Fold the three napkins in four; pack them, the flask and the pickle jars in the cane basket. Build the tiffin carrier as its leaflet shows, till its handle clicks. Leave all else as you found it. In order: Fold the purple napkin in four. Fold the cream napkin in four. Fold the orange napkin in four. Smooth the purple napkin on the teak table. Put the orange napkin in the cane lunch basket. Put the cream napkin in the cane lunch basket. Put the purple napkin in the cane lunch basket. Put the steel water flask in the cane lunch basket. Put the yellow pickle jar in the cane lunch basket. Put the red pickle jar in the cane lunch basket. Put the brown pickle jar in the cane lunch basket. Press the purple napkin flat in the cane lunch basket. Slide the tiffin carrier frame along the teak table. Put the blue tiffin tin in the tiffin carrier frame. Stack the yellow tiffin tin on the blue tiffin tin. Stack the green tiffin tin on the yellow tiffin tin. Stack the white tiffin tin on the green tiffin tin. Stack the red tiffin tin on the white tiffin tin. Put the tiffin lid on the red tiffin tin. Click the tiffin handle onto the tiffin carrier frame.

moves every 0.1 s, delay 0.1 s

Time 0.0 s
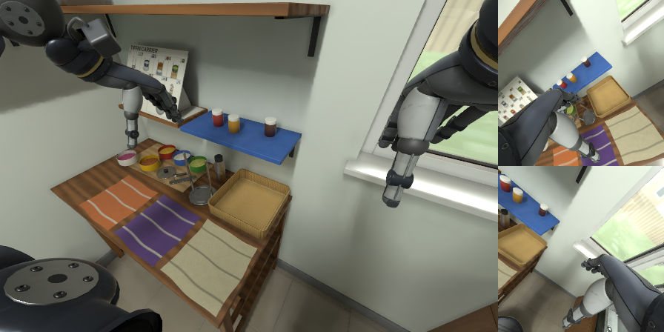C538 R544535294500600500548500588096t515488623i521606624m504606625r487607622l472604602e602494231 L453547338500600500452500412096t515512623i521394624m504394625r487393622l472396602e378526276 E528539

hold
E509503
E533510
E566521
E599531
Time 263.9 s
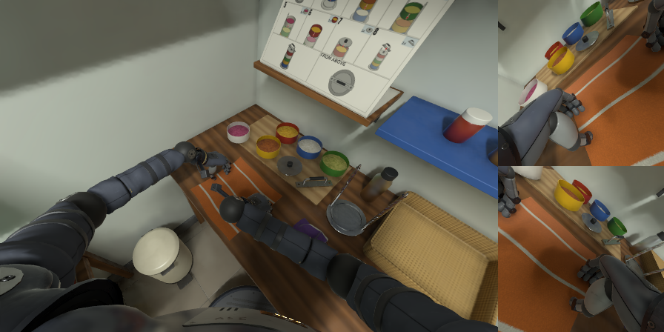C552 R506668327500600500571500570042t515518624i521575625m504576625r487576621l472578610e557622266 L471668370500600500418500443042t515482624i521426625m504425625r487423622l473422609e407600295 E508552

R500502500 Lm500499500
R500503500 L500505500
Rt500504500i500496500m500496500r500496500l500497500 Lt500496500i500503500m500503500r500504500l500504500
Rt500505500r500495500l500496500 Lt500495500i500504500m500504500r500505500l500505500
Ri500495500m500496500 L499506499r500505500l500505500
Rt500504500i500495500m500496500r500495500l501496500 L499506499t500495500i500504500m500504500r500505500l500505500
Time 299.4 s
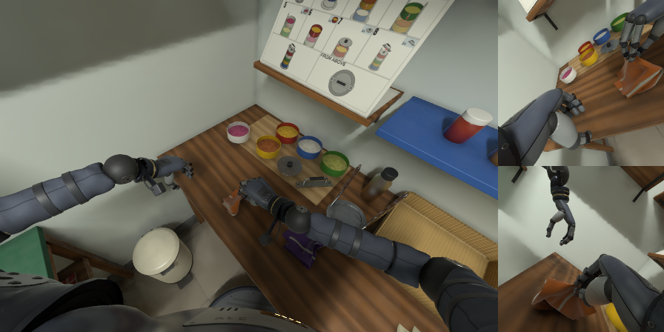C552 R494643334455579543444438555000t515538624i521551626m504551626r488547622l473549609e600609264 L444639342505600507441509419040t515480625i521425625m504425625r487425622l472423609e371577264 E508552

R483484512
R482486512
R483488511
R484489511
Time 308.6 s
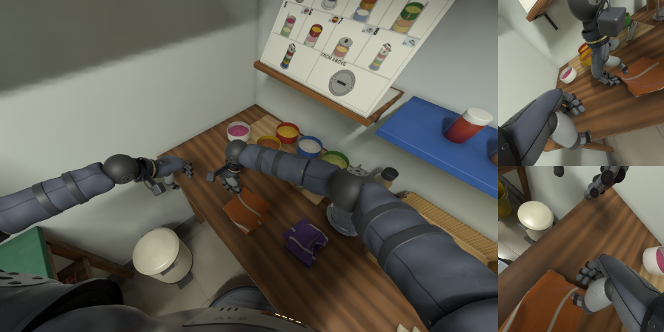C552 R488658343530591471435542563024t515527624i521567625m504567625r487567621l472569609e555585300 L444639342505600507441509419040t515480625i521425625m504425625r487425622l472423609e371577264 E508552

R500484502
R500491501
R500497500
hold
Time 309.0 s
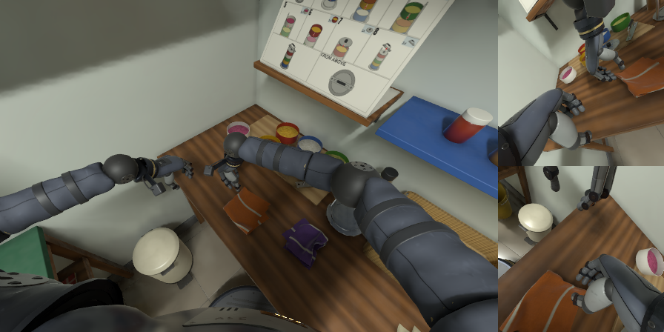C552 R487652344530591471435542563024t515527624i521567625m504567625r487567621l472569609e556582302 L444639342505600507441509419040t515480625i521425625m504425625r487425622l472423609e371577264 E508552

hold
R506496495502500502500t500499500i500501500m500501500r500501500l501501500
R512492490504501504500t500497500i500503500m500503500r500503500l501503500
R517490487505501505500
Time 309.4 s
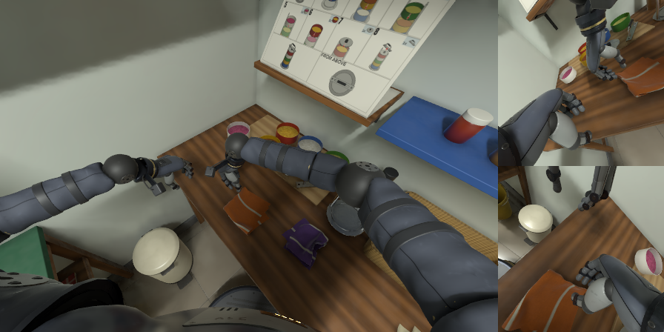C552 R490650342528592474434538565026t515526624i521568625m504568625r487568621l473570609e562583301 L444639342505600507441509419040t515480625i521425625m504425625r487425622l472423609e372577264 E508552

R518489485505501506500t500496500i500504500m500504500r500504500l500504500
R519489484506501507500
R519488484506501507500t500496500i500504500m500504500r500504500l500504500e540498491
R520487483507501507500
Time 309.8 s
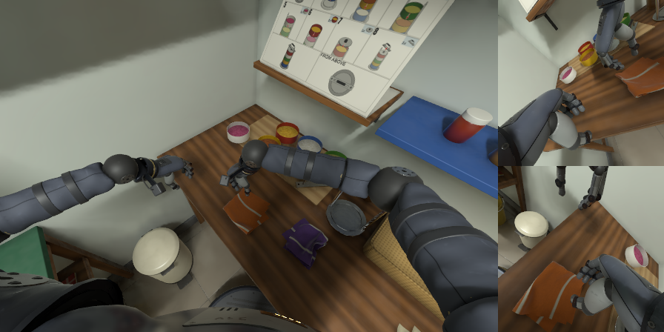C552 R497645336518597482432525569034t515522624i521572625m504572625r487572621l473574609e580583298 L444639342505600507441509419040t515480625i521425625m504425625r487425622l472423609e371577264 E508552

R521487482507501507500t500496500i500503500m500503500r500503500l500503500
R524491480507501507500
R526495480507501507500i500502500m500502500r500502500l500502500
R527498479507501507500
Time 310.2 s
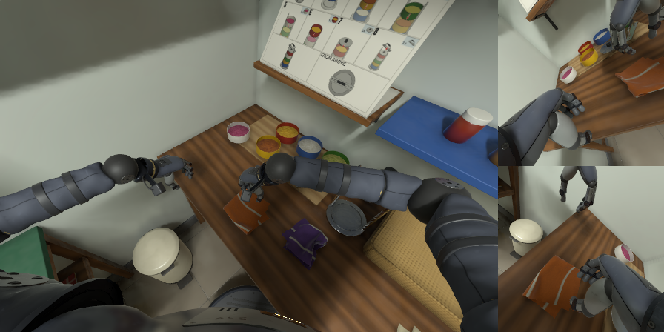C552 R507641328507600493431510572041t515519624i521575625m504575625r487575621l473577610e597584289 L444639342505600507441509419040t515480625i521425625m504425625r487425622l472423609e371577264 E508552

R528499478507501507500t500498500i500502500m500502500r500502500l500502500
R529500478507500507500
R529501478507500508500t500498500i500502500m500502500r500502500l500502500
R530501478508501508500
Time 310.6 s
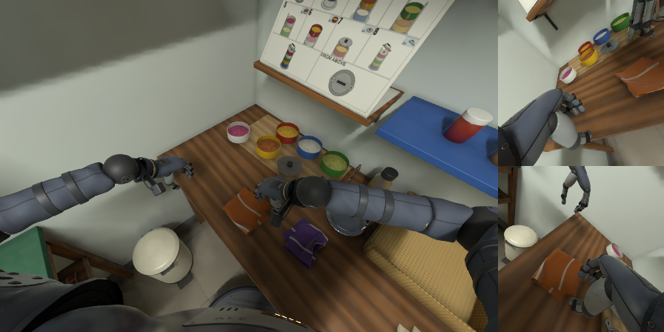C552 R519641319496600505431494573044t515517624i521577625m504577625r487577621l473579610e614586273 L444639342505600507441509419040t515480625i521425625m504425625r487425622l472423609e371577264 E508552

R530501478508501507500t500498500m500502500l500502500
R529500478507501507500i500501500r500501500
R529500478507501507500t501498500i500502500r500502500l500502500e527489453
R529501478508501507500e524486452
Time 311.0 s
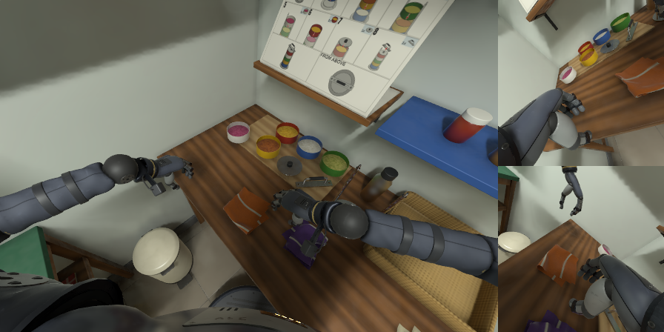C552 R531641309485597517434478572048t515516624i521578625m504579625r487579621l472581610e627584253 L444639342505600507441509419040t515480625i521425625m504425625r487425622l472423609e371577264 E508552

R529502479508501507500m500501500
R527503478507500507500
R526505479506500506500
R524506480505501505500
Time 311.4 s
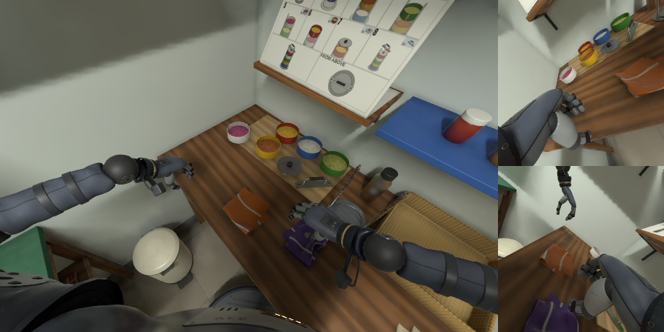C552 R543642301476593527438463569050t515515624i521579625m504579625r487580621l472582610e634578232 L444639342505600507441509419040t515480625i521425625m504425625r487425622l472423609e371577264 E508552

R522507482505501504500
R518506485504500504500
R513506487503500503500
R511505489503500502500
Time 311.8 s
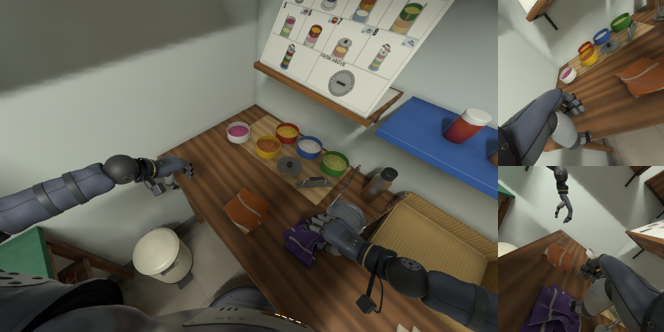C552 R550644295471590533440456567050t515515624i521579625m504579625r487580621l472582610e635577220 L444639342505600507441509419040t515480625i521425625m504425625r487425622l472423609e371577264 E508552

R511504490503500502500
R512504489502501502500
R514505488502501502500e479516454
R516506488503501502500e472519450
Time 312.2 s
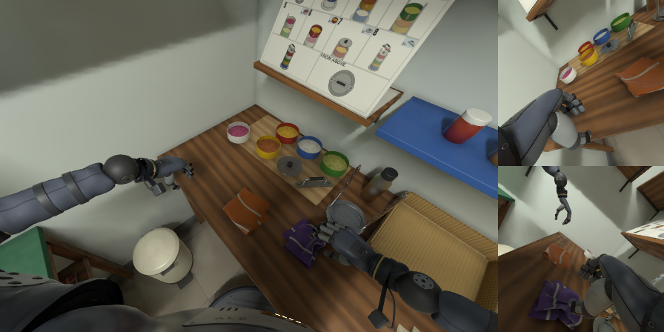C552 R555646289467587537442451565050t515515624i521579625m504579625r487580621l472582610e628582199 L444639342505600507441509419040t515480625i521425625m504425625r487425622l472423609e371577264 E508552

R517507487503501502500e470517455
R512503490503501502500e478510470
R506501496
hold
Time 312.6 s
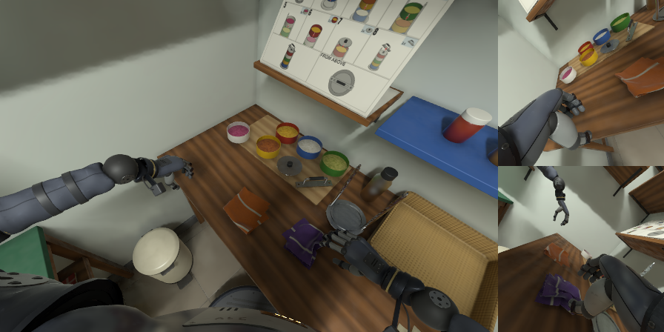C552 R561647285465585540444447564050t515515624i521579625m504579625r487580621l472582610e619586186 L444639342505600507441509419040t515480625i521425625m504425625r487425622l472423609e371577264 E508552

hold
R499500501i500499500m500499500r500499500l500499500
R496500504497499498500 L502500499500503500500
R492499507495499495500t500501500 L504501499501506499500
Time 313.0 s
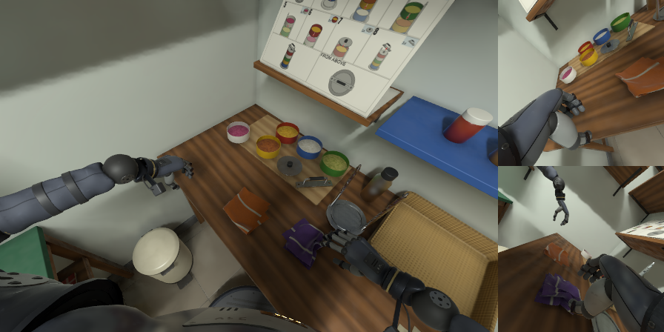C552 R560647286466586538444449565049t515515624i521579625m504579625r487579621l472581610e622585190 L444639342505600507440509420040t515480625i521425625m504425625r487425622l472423609e371577264 E508552

R492499509495499495500t500506500i500498500m500499500 L505502500501506499500
R495500507495500496500t500501500i500499500 L504502500500505500500
R494499505496500497500 L503501499500504500500
R494498504497500497500 L502500498500504499500
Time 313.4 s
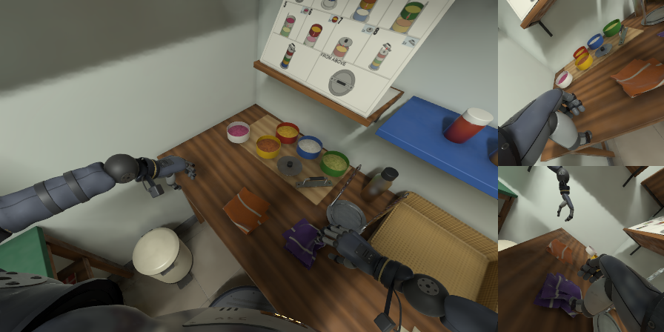C552 R557647289472591532440458568046t515517624i521577625m504578625r487579621l472581610e634574208 L446639341506600508434510426040t515480625i521425625m504425625r487425622l472423609e371577264 E508552

R496499504496500497500t500499500i500499500m500499500r500498500l500499500 L503500499500504499500
R497500505496500497500 L503501500500504500500
R497501505496500496500 L504502499500504500500
R496500505496500496500 L503501499500504499500
